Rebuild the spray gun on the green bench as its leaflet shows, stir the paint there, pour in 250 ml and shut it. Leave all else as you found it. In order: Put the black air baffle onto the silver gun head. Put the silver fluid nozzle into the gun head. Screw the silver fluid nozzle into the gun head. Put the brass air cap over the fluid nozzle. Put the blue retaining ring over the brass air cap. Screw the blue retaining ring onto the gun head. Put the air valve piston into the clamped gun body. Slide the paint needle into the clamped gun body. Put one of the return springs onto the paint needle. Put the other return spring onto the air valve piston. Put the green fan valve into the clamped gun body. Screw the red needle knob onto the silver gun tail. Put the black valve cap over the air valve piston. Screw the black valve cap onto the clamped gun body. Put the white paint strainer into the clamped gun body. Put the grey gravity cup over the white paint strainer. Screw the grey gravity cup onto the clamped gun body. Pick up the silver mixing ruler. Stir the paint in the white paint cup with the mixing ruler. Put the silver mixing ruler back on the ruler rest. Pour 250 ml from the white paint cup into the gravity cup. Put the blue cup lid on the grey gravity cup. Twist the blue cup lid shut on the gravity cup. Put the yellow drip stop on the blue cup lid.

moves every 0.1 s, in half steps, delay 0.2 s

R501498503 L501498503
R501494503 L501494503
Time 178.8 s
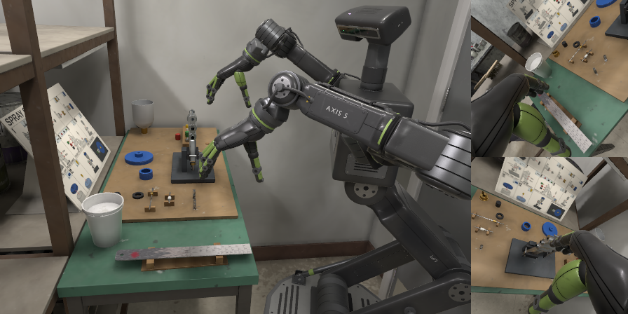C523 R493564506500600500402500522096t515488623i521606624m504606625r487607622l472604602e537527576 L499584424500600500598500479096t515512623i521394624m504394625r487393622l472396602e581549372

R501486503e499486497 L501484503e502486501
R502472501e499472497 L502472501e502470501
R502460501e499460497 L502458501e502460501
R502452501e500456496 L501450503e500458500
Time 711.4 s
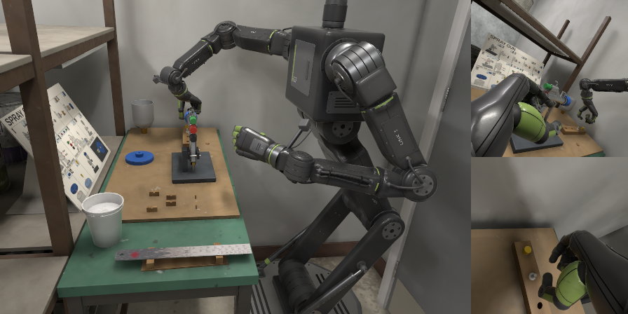C523 R450610603500600500558500581009t517530606i518564607m507544574r490540566l479539559e488526620 L506582494477515596590540515014t516474624i515433625m507456573r490460566l478461560e613595449

hold
hold
R504496497
hold
R504496497
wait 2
R501510498501498503500
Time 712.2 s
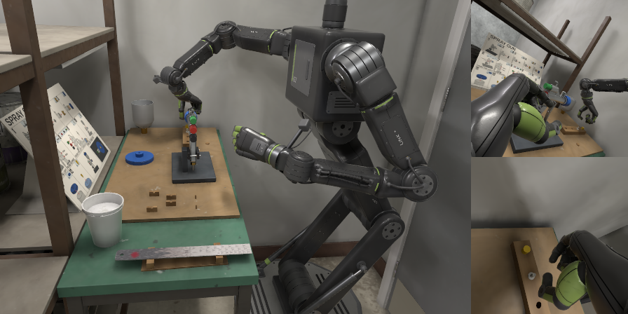C523 R450610603501600500558500581009t517530606i518564607m507544574r490540566l479539559e488526620 L506582494477515596590540515014t516474624i515433625m507456573r490460566l478461560e613595449

R499524497
R498534495
R498538495
R499536497
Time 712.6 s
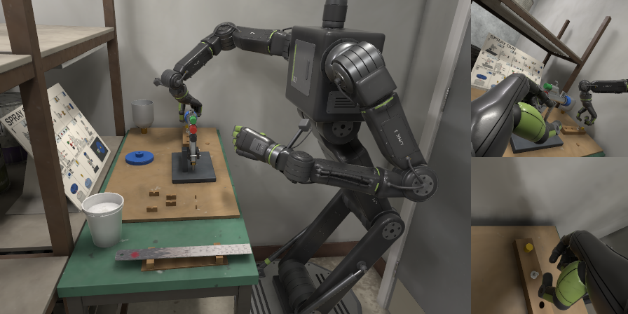C523 R450613603500600500557500582009t517530606i518564607m507544574r490540566l479539559e487527619 L506582494477515596590540515014t516474624i515433625m507456573r490460566l478461560e613595449

R501530498
R501522498
R503516499
R503508499
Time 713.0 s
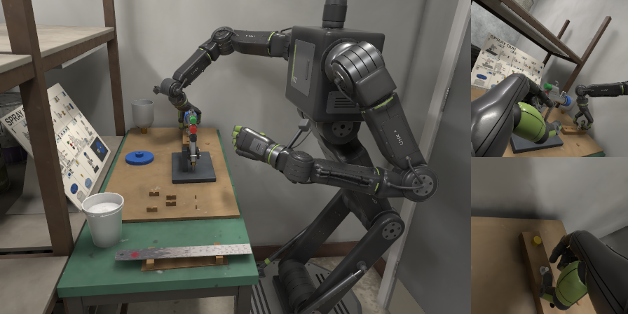C523 R450622602500600500557500582009t517530606i518564607m507544574r490540566l479539559e486531617 L506582494477515596590540515014t516474624i515433625m507456573r490460566l478461560e613595449

hold
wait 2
R500498500t500505500i500496500
hold
Ri500496501
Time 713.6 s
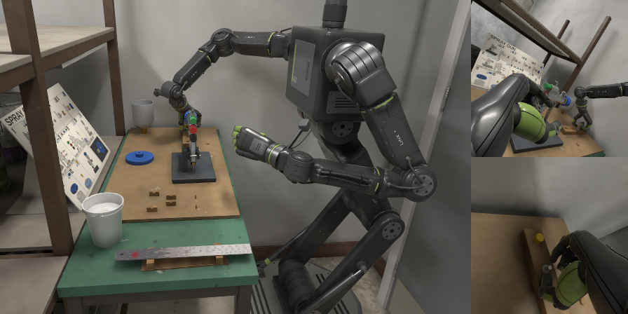C523 R450624602500600500557500582009t517530606i518564607m507544574r490540566l479539559e485533616 L506582494477515596590540515014t516474624i515433625m507456573r490460566l478461560e613595449

Rt500502500i500496501
Ri501495500
Rt500497500i501495500
Rt500496500i501495500
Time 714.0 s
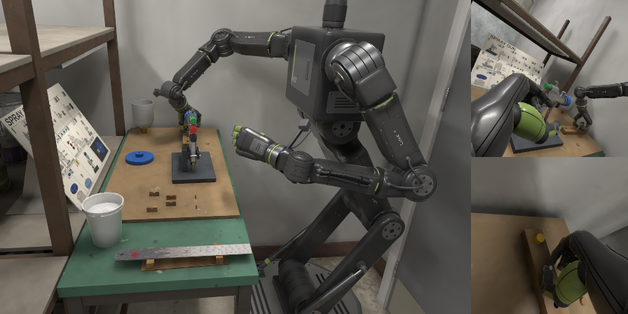C523 R450624602500600500557500582001t517535606i518559608m507544574r490540566l479539559e485533616 L506582494477515596590540515014t516474624i515433625m507456573r490460566l478461560e613595449

Rt500499500i500499500
Rt500503499i500498498m500499499r500500499l500500499
Rt500506498i500497497m500500497r500500497l500500497
Rt501505498l501500497
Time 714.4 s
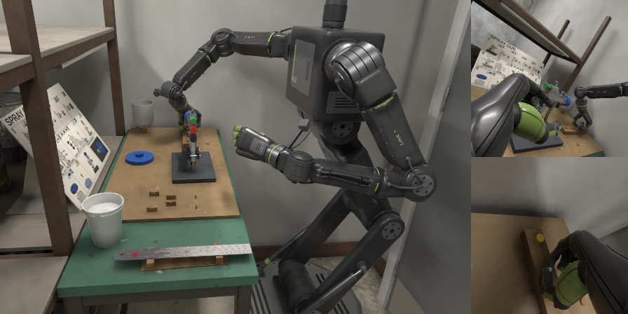C523 R450624602500600500557500582001t517532606i519554608m507544574r490540566l479539559e485533616 L506582494477515596590540515014t516474624i515433625m507456573r490460566l478461560e613595449

Rt501505498i501496498m500500497r500500497
R501490498m500500497r500500497l501501497
R501482498t500504499m500500497
R501470498m500500497r500500497l500500498
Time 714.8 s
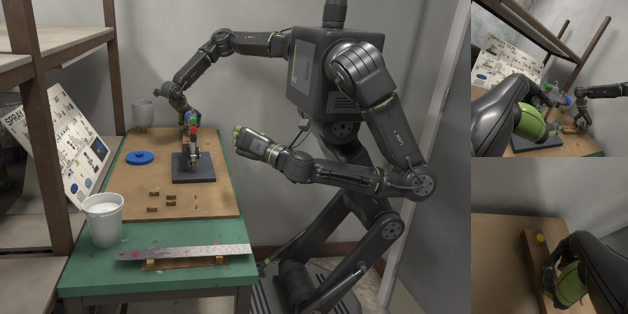C523 R450624603500600500557500582000t518536606i519554607m507544571r490540563l479539557e485533616 L506582494477515596590540515014t516474624i515433625m507456573r490460566l478461560e613595449

R503458499500498500500m500500497r500501497l500500498
R502446492496490503500
R498434481494476508500i501495498m500500497r500501498l500501498
R495420460492462512500
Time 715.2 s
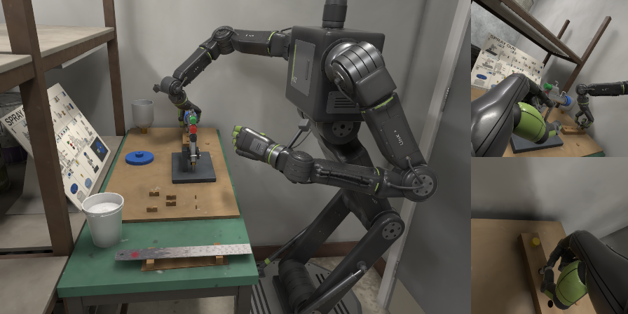C523 R450618602500600500557500582000t517536606i519554608m507544567r490540559l479540553e486530618 L506582494477515596590540515014t516474624i515433625m507456573r490460566l478461560e613595449

R495410437489452513500m500500497r499501498l500501499
R494410421492448512500
R497414411495446511500
R500418404497444510500m500501499r500502499l500501499
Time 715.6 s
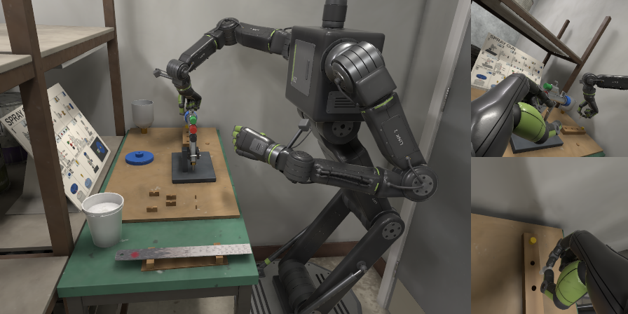C523 R448602594493599493534509594000t517536606i520553608m507544564r490541557l479541552e490521622 L506582494477515596590540515014t516474624i515433625m507456573r490460566l478461560e613595449

R505422400499444506500
R510428398502444505500
R516432396506444505500e479452447
R523436395509444504500e479448438
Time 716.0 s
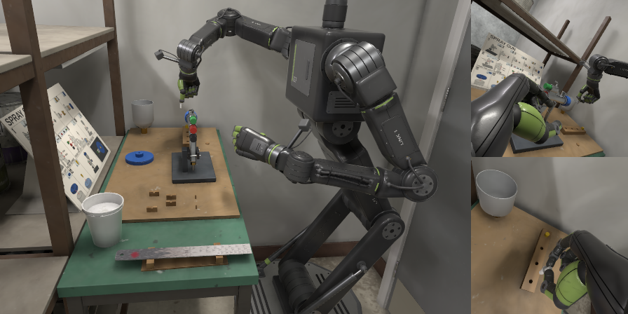C523 R448584574490599487493513599000t517536606i520553608m507545562r490543556l478542551e489513618 L506582494477515596590540515014t516474624i515433625m507456573r490460566l478461560e613595449

R528440393512442504500
R534450401516442504500
R538464409519444503500
R536480426518452500500
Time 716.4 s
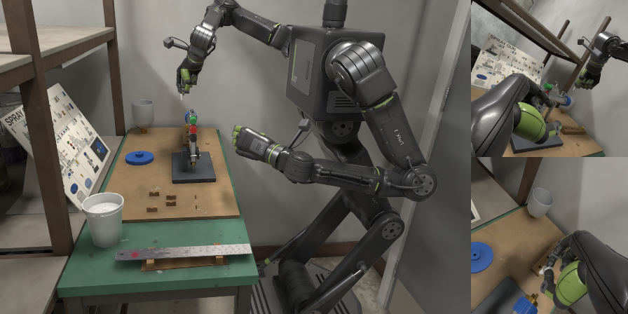C523 R453571552492599490452505588000t517536606i520553608m507545562r490543556l478542550e484502605 L506582494477515596590540515014t516474624i515433625m507456573r490460566l478461560e613595449

R532496449516462499500
R524512469512472499500
R514524485507480499500
R506522496504490500500
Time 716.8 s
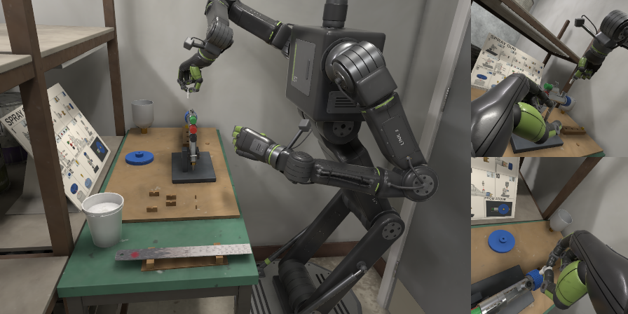C523 R460566536493600501424494565000t517536606i520553608m507545562r490543556l478542550e482497591 L506582494477515596590540515014t516474624i515433625m507456573r490460566l478461560e613595449

R504510502500496500500
hold
R502498501
hold
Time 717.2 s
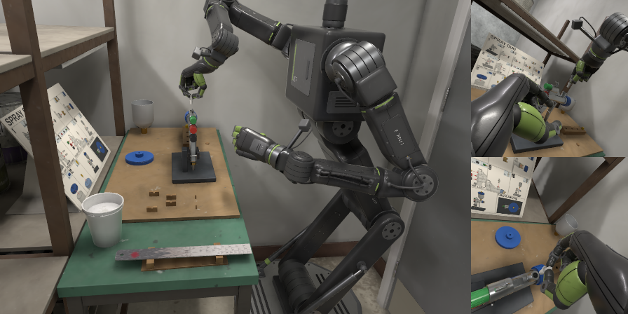C523 R462570534493600505418492557000t517536606i520553608m507545562r490543556l478542550e480499588 L506582494477515596590540515014t516474624i515433625m507456573r490460566l478461560e613595449

hold
hold
R499500502
hold
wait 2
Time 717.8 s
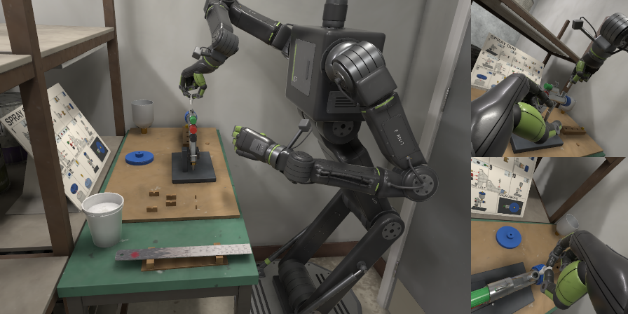C523 R462570534493600504418492557000t517536606i520553608m507545562r490543556l478542550e480499589 L506582494477515596590540515014t516474624i515433625m507456573r490460566l478461560e613595449

R501500503
R503504504501500498500
R503506504499500497500t502504499i500495497
R501508503497500496500
R501508503
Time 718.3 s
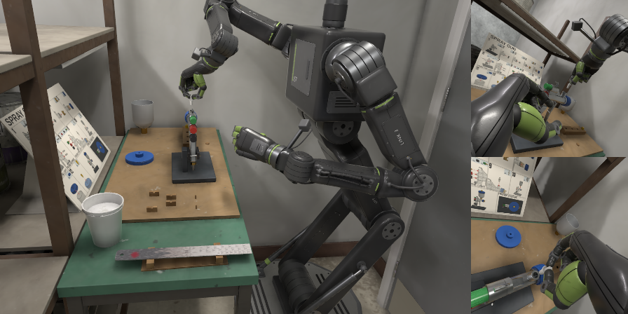C523 R462571534494600504418493557000t517536606i520553608m507545562r490543556l478542550e480499589 L506582494477515596590540515014t516474624i515433625m507456573r490460566l478461560e613595449

R502508501
R502508501
R500508500
R500506500
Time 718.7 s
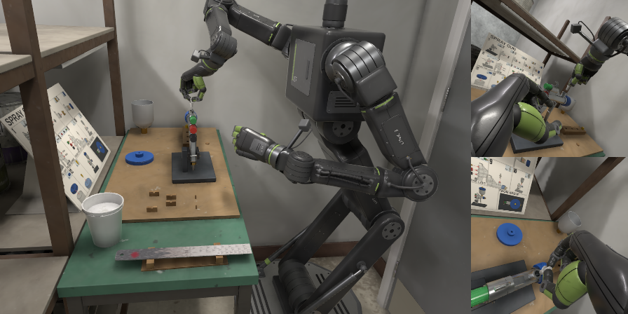C523 R462573534496600503418495557000t519536606i519553608m507545562r490543556l478542550e480500590 L506582494477515596590540515014t516474624i515433625m507456573r490460566l478461560e613595449

R502504501
R502504501
R502504501
R502504501
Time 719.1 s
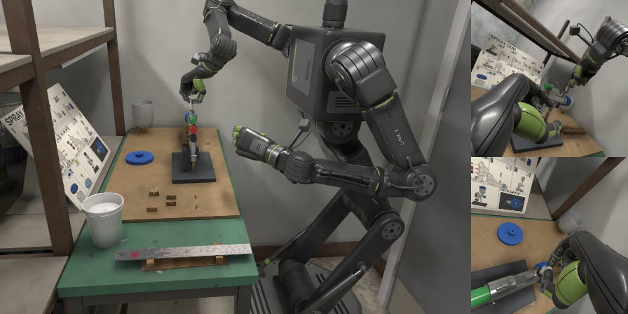C523 R462575534495600503418495557000t519536606i519553608m507545562r490543556l478542550e479501589 L506582494477515596590540515014t516474624i515433625m507456573r490460566l478461560e613595449

R502504501
R502506501
R502506501
R502504501
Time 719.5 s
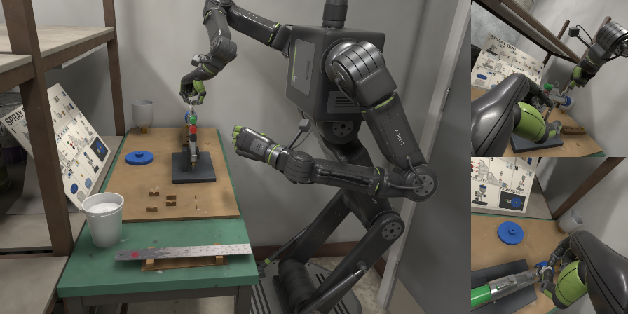C523 R462576534495600503418495557000t519536606i519553608m507545562r490543556l478542550e479502589 L506582494477515596590540515014t516474624i515433625m507456573r490460566l478461560e613595449

R502502501
R502504501
R500504500t500504498
R500504500
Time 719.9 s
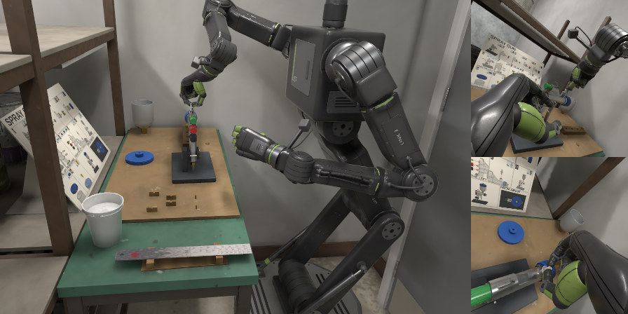C523 R462577534495600503418495557000t519536606i519553608m507545562r490543556l478542550e479503589 L506582494477515596590540515014t516474624i515433625m507456573r490460566l478461560e613595449

R502504501
R502504501
R502504501
R502504501
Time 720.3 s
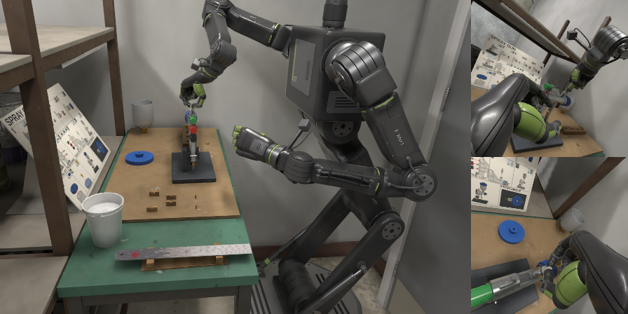C523 R462579534495600503418495557000t518536606i519553608m507545562r490543556l478542550e478503588 L506582494477515596590540515014t516474624i515433625m507456573r490460566l478461560e613595449

R502504501
R502504501
R501506503
R502498501
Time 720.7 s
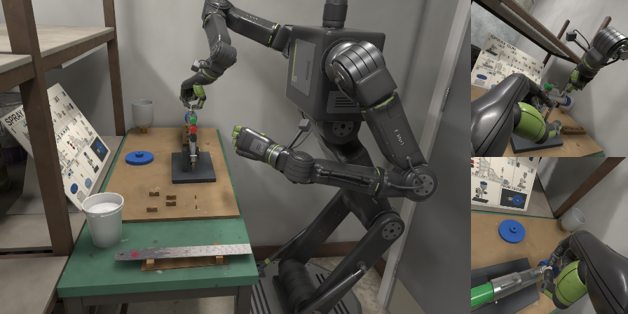C523 R462580534495600503418495557000t518536606i519553608m507545562r490543556l478542550e478504588 L506582494477515596590540515014t516474624i515433625m507456573r490460566l478461560e613595449

R502496501
hold
hold
hold
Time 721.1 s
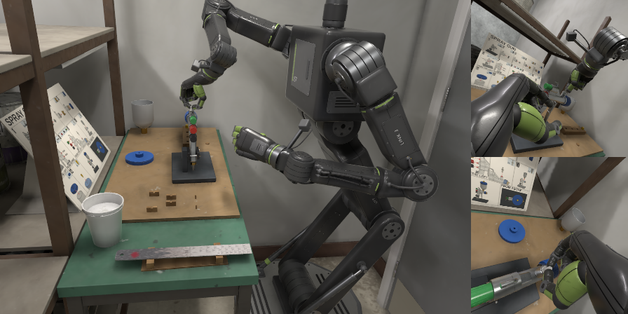C523 R462580534495600503418495557000t518536606i519553608m507545562r490543556l478542550e478504588 L506582494477515596590540515014t516474624i515433625m507456573r490460566l478461560e613595449

hold
Rt500502499i501497498
Rt500501500i500499500
Rt500498500i500502500
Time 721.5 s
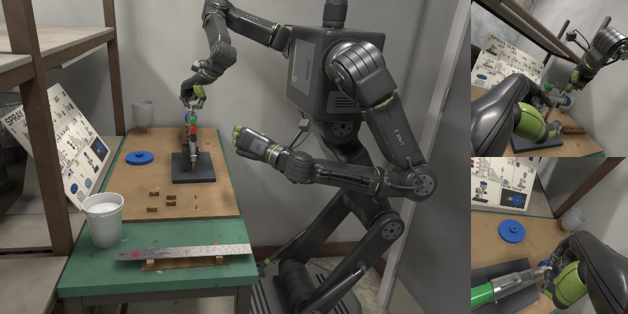C523 R462580534495600503418495557000t518536606i519553608m507545562r490543556l478542550e478504588 L506582494477515596590540515014t516474624i515433625m507456573r490460566l478461560e613595449

Rt500496502i499504500
Rt500495501i499505500
Rt500496500i499505500m500500501
Rt500500499i500505500m500499505r500499502l500499501
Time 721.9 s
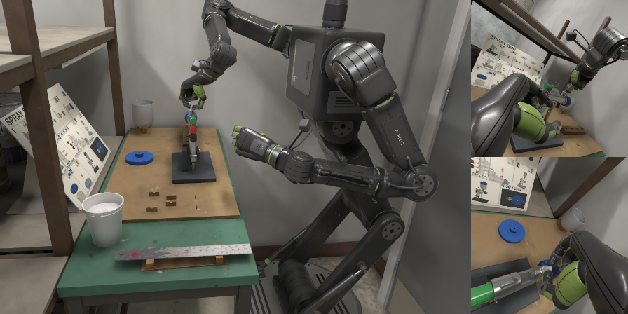C523 R462580534495600503418495557003t518533607i519556608m507545562r490543556l478542550e478504588 L506582494477515596590540515014t516474624i515433625m507456573r490460566l478461560e613595449

Ri500503500m500499506r500498506l501498505
R502494501m500500506r500498504l501497505
R502482501m499500506r500498506l501499506
R502470501m499500505r500499505
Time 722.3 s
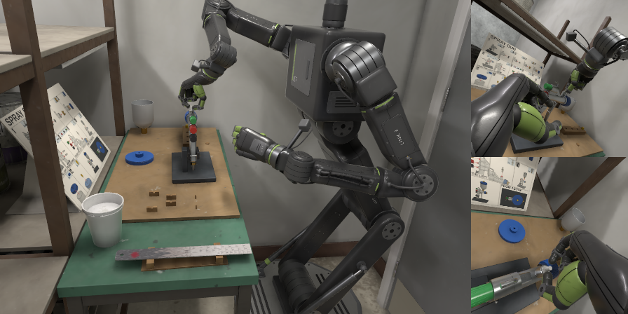C523 R462580534495600503418495557006t518532606i518561608m507544568r490541559l478540554e478504588 L506582494477515596590540515014t516474624i515433625m507456573r490460566l478461560e613595449

R501462503m500499504l500500503
R501466503m500500502r500500502l500500502
R502480501m500500501r500500501
Rr500500501
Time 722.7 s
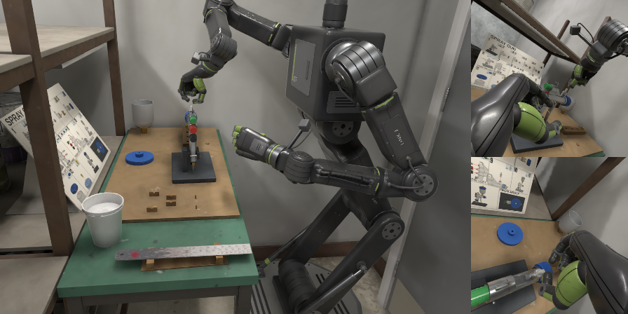C523 R462574535495600503418495557006t518532606i518562608m506544573r490540565l479539558e479501590 L506582494477515596590540515014t516474624i515433625m507456573r490460566l478461560e613595449

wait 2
Rt500500501i499501502m500500501
Rt500495507i499509510m500500510
Rt500480517i499523517m499507530
Rt499465516i502535513m498535546
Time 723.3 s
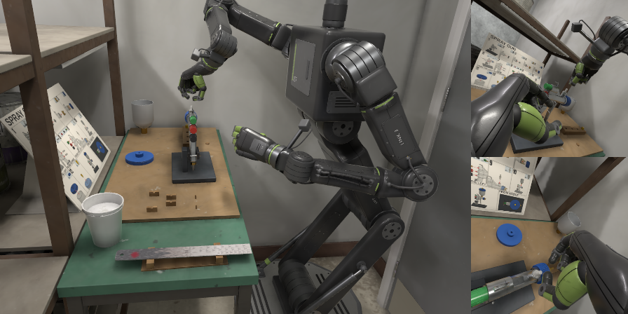C523 R462572535495600503418495557006t518532606i518562609m506544574r490540566l479539560e480500590 L506582494477515596590540515014t516474624i515433625m507456573r490460566l478461560e613595449

Rt498466509i504533504m500557538
Rt498477500i505519499
Rt498489498i505507499m502530503
Rm501513500
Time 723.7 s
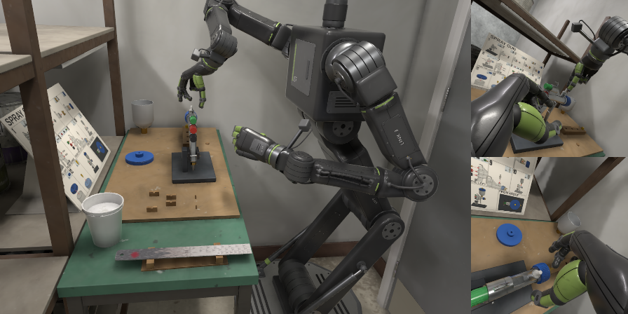C523 R462572535495600503418495557073t517499625i519599626m505575622r490540566l479539560e480500590 L506582494477515596590540515014t516474624i515433625m507456573r490460566l478461560e613595449

hold
hold
R504494520
R503488539499500497500
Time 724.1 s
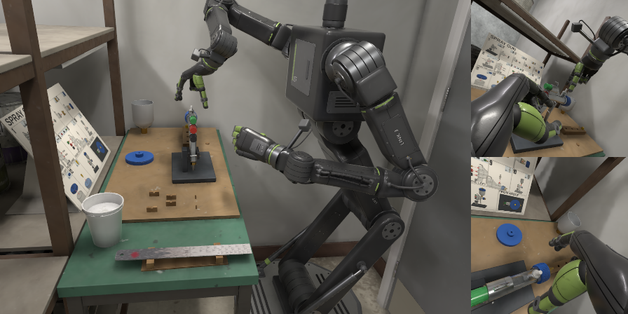C523 R462572535495600503418495557096t515488623i524606624m506606626r490540566l479539560e480500590 L506582494477515596590540515014t516474624i515433625m507456573r490460566l478461560e613595449

R490486560
R473488573
R447492581498500499500
R427498584
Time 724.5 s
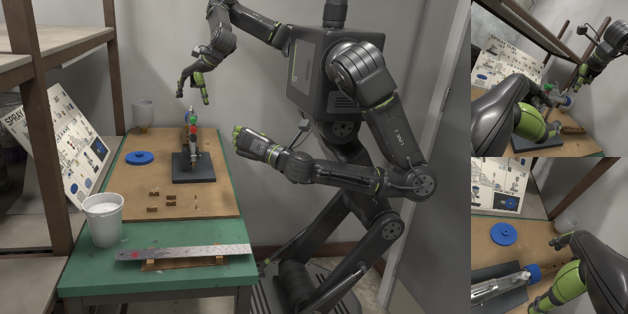C523 R461570542497600502418496557096t515488623i524606624m506606626r490540566l479539560e483500598 L506582494477515596590540515014t516474624i515433625m507456573r490460566l478461560e613595449

R415504583499500497500
R412506579e527518549
R411510576e521514535
R411512576
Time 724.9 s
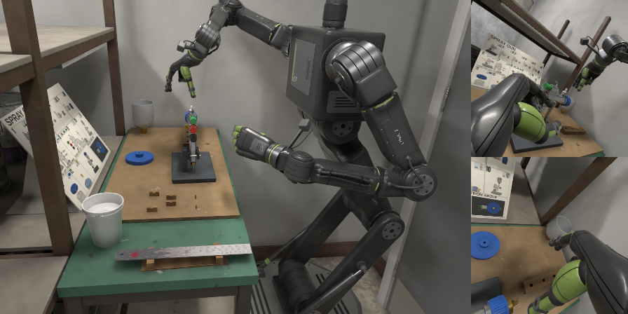C523 R447570559498600501418498557096t515488623i524606624m506606626r490540566l479539560e490504615 L506582494477515596590540515014t516474624i515433625m507456573r490460566l478461560e613595449

R412512579499502502500
R413514582498502499500
R418516584
R423518587
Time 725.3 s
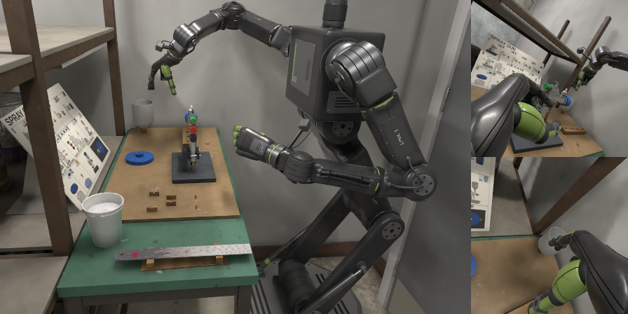C523 R430573574499600501418499557096t515488623i524606624m506606626r490540566l479539560e493508622 L506582494477515596590540515014t516474624i515433625m507456573r490460566l478461560e613595449

R432518589499500502500
R442518585
R456518572
R466518555
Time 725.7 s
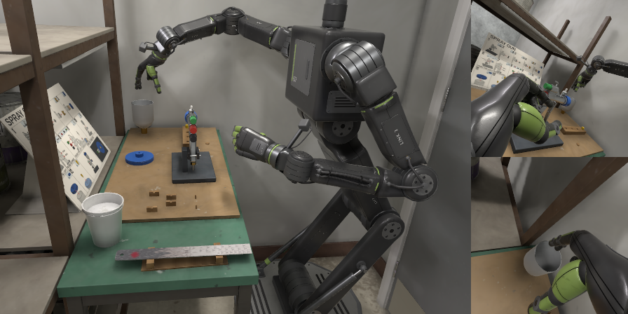C523 R411577596501600500418501558096t515488623i524606624m506606626r490540566l479539560e493513624 L506582494477516596590540515014t516474624i515433625m507456573r490460566l478461560e613595449

R476518535
R484518519
R492510507
hold
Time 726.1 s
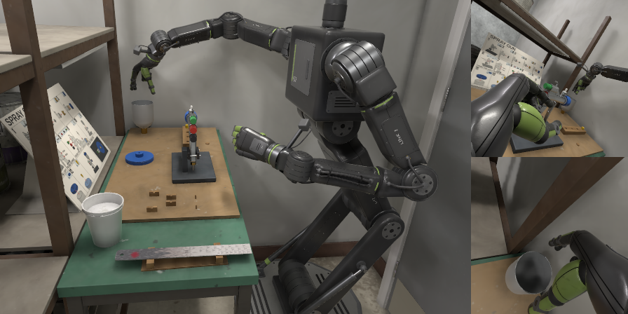C523 R403582609501600500418501558096t515488623i524606624m506607626r490540566l479539560e492517624 L506582494477516596590540515014t516474624i515433625m507456573r490460566l478461560e613595449

hold
R504496497500500500500
hold
R501498498
R501510498
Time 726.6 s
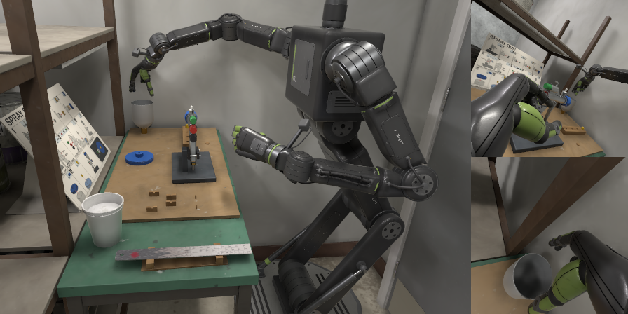C523 R401584610500600500418500558096t515488623i524606624m506607626r490540566l479539560e492518624 L506582494477515596590540515014t516474624i515433625m507456573r490460566l478461560e613595449

R502522496
R503534499e494508495
R501538498
R501534498
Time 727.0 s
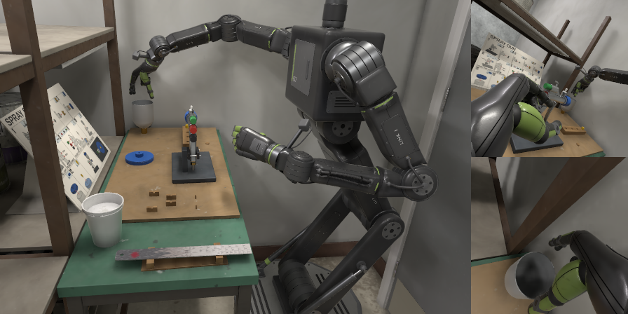C523 R401587610500600500418500558096t515488623i524606624m506607626r490540566l479539560e491519623 L506582494477516596590540515014t516474624i515433625m507456573r490460566l478461560e613595449

R503530499
R503522499
R504516497
R504508497
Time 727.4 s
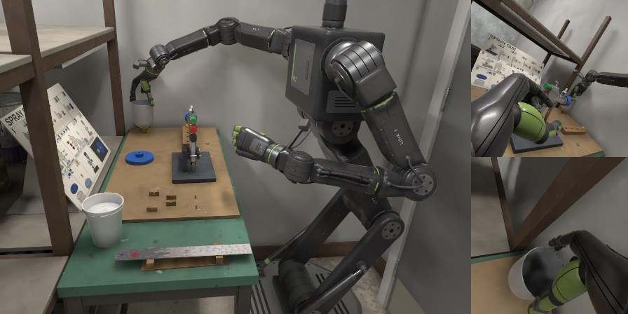C523 R401595610500600500418500558096t515488623i524606624m506607626r490540566l479539560e490522622 L506582494477516596590540515014t516474624i515433625m507456573r490460566l478461560e613595449

hold
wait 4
R504494497
hold
hold
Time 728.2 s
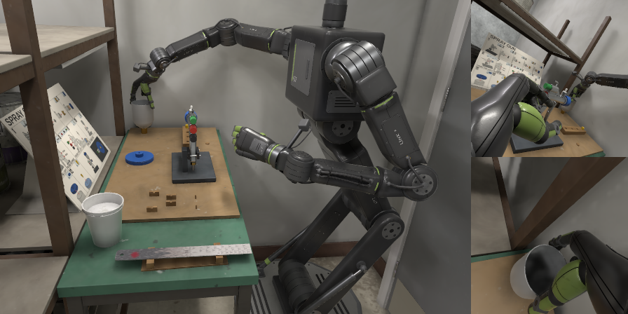C523 R401597610500600500418500558096t515488623i524606624m506607626r490540566l479539560e489523622 L506582494477515596590540515014t516474624i515433625m507456573r490460566l478461560e613595449

hold
Rt500510501i500495501m500495499
hold
Rt500508501i500494501
Rt500506500i500495500m500495500
Rt500502500i500495500m500494500
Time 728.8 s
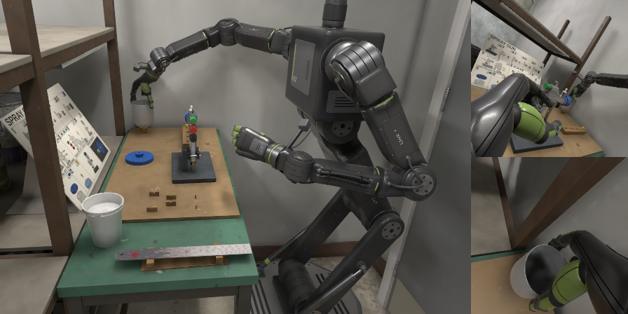C523 R401597610500600500418500558091t515496624i524601625m506602625r490540566l479539560e490523622 L506582494477515596590540515014t516474624i515433625m507456573r490460566l478461560e613595449

Rt500501500i500501500m500494500
Rm500499500
Rt500512501i500495501m500497501r500500499l500500499
Rt500521501i499489501m500492500r500500497l500500497
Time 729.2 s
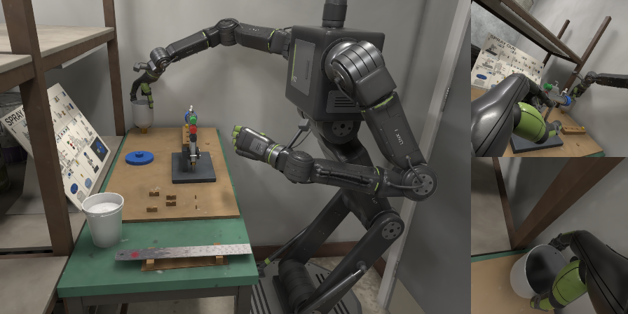C523 R401597610500600500418500558086t515497624i524600625m506597625r490540566l479539560e490523622 L506582494477516596590540515014t516474624i515433625m507456573r490460566l478461560e613595449

Rt501527500i499487501m500488500l501500497
Rt501525500m500488500r500500497
Rr500500497l501501498
R501484498l501500498
R501464498r500500497l500500498
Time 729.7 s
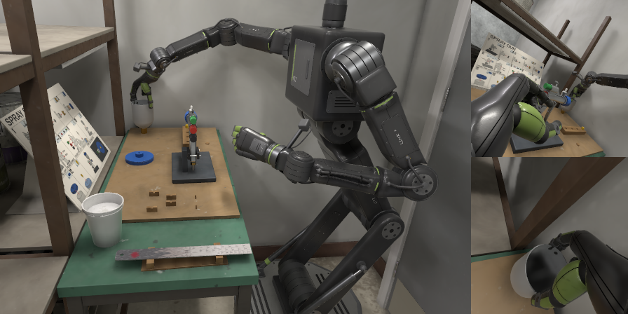C523 R401597610500600500418500558082t515500624i524597625m506597625r490540562l479539556e490523622 L506582494477516596590540515014t516474624i515433625m507456573r490460566l478461560e613595449

R504446487499496502500l500500498
R512434466500492500500r500501497l500500498
R522434437500488500500
R531446406502484501500r500501498l500501498
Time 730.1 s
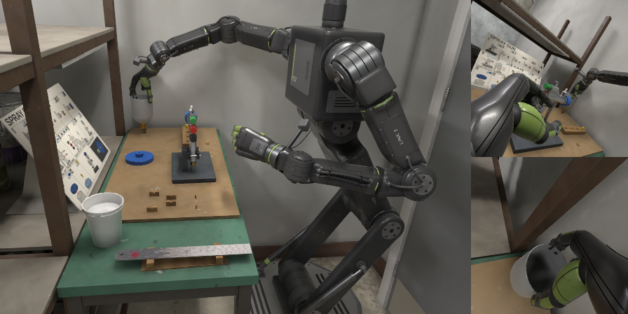C523 R402589608500600500417500556082t515500624i524597625m506597625r490540559l479540554e491521623 L506582494477516596591540515014t516474624i515433625m507456573r490460566l478461560e613595449

R539456390502480501500e497468487
R544458384500478500500
R549456388499478497500r499501499l500501499
R553452392499476497500
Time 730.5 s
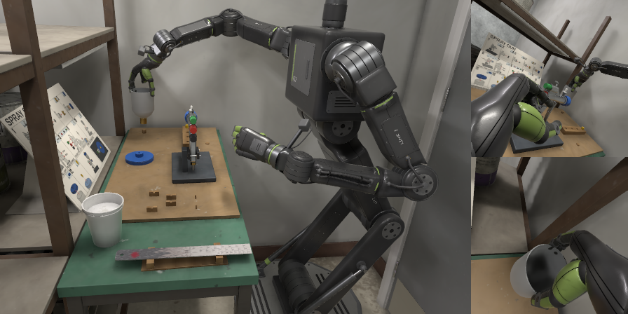C523 R407579591499600500412499547082t515500624i524597625m506597625r490541557l479541552e491514622 L506582494477515596591540515014t516474624i515433625m507456573r490460566l478461560e613595449

R558448397500474500500
R560442400500472500500i499488502r500502499
R563438404500470500500e502462483
R567434410501468498500e504458482
